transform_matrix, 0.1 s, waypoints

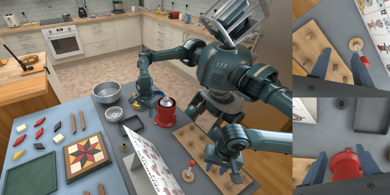R 492 -52 185, 0 0 -100, 31 -95 0, 54. L 420 360 203, 1 -1 -100, 71 -71 1, 38. Base. Camera 751 469 779, -35 -69 -64, -88 47 -4
right matrix: 0.950 0.312 -0.002 0.492 0.312 -0.950 -0.004 -0.052 -0.003 0.003 -1.000 0.185; gripper: 0.054
left matrix: 0.707 0.707 0.013 0.420 0.707 -0.707 -0.007 0.360 0.004 0.014 -1.000 0.203; gripper: 0.038
base: 0.000 0.000 0.000

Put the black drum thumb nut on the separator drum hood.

right matrix: 0.850 0.527 0.007 0.512 0.527 -0.850 -0.004 -0.050 0.004 0.007 -1.000 0.157
left matrix: 0.711 0.703 0.010 0.420 0.703 -0.711 -0.008 0.360 0.001 0.013 -1.000 0.203
